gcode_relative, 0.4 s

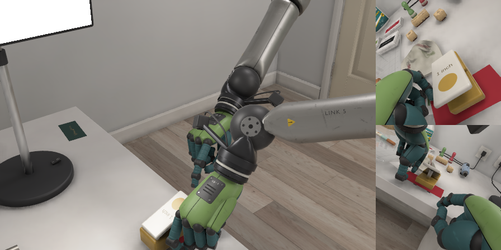R 674 -27 5, 15 35 -92, 81 49 32, 0, tips 33 78 95, 29 110 121, 5 40 64, -10 38 59, -22 38 55. L 739 144 3, 1 -1 -100, -86 -51 0, 25, tips 16 -19 107, 16 -74 107, 6 -44 68, -10 -41 61, -21 -40 55. Camera 845 637 531, -16 -85 -50, -98 19 -2

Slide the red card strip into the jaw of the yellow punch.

T2 G91 G1 X0.0 Y0.0 Z0.0 A0.0 B0.0 C0.0 S31.5
T2 M100 (thumb) -1.1 7.7 3.8
T2 M100 (index) -1.6 -8.9 4.0
T2 M100 (middle) 0.0 0.0 4.5
T2 M100 (ring) 0.2 0.4 4.8
T2 M100 (little) -0.3 0.1 1.9
